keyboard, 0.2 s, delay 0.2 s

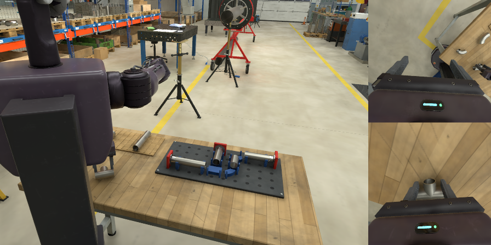R -329 688 919, 0 100 0, 94 0 33, 56. L -784 404 929, 0 100 0, 95 0 32, 110. Base. Camera 713, 1 44 90, 100 -3 0

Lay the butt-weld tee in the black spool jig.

R> x33
